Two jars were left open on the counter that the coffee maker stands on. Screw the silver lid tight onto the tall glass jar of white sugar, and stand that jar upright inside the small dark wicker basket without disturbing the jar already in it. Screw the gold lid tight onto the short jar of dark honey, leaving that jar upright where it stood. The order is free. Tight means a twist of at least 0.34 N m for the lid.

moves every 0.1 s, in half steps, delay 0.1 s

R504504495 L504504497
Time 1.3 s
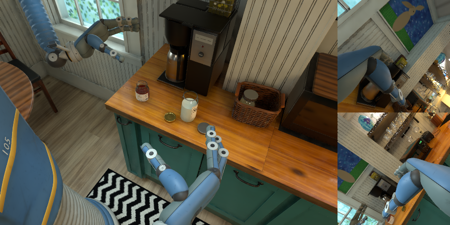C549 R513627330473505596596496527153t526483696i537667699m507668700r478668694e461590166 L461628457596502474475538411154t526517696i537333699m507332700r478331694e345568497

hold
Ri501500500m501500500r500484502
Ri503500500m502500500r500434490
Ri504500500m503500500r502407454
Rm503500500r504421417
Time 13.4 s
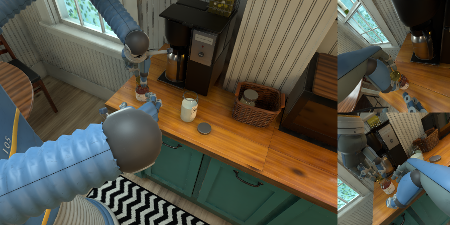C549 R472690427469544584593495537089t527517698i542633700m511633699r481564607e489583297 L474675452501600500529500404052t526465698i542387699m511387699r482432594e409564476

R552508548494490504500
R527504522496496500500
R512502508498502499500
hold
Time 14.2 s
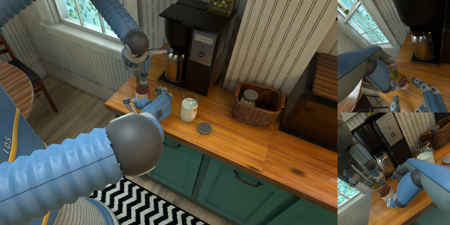C549 R482692437460546579589500545090t527517698i542633700m511633699r481564607e489586297 L474675452500600500529500404052t526465698i542387699m511387699r482432594e408564476

R490516529
R481524544501500503500
R476524549t500504500i500496500m500496500
R477524547t500505500i500495500m500495500
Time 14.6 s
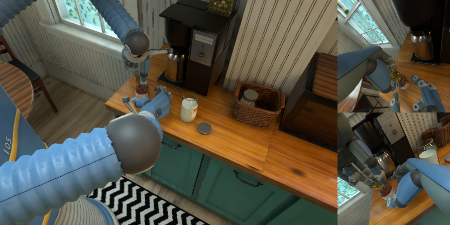C549 R480694441460546579589500546090t527517698i542633700m511633699r481564607e488589300 L474675452500600500529500404052t526465698i542387699m511387699r482432594e408564476

R480522541i500495500m500495500
R487518531t500504500i500495500m500495500
R491514522t500504500i500495500m500495500e476510540
Ri500495500m500495500e482506527 Lt501496500
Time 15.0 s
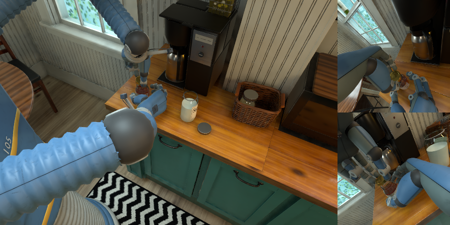C549 R476697449459545579589500546079t527522698i542627700m511627699r481564607e484593307 L474675452500600500529500404052t526465698i542387699m511387699r482432594e409564476

R500504504t499504500i500495500m500495500 Le482504514
Rt499504500i500495500m500495500
Rt500504500i500495500m500495500
Rt500499500i500495500m500495500
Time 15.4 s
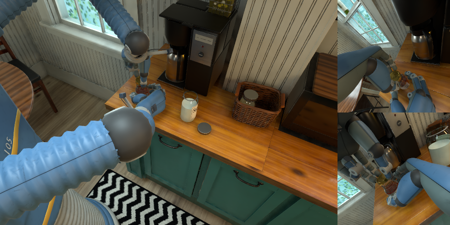C549 R475698451460545580589500545068t526526698i542620700m511620699r481564607e483594309 L474675452500600500529500404052t527465698i542388699m511387699r482432594e408564476

Ri500495500m500501500
Ri500495500m500501500
Rt501513498i500496499m500495499r500500498
Rt502525496i499491498m499489497r500500495 L504508495501490503500
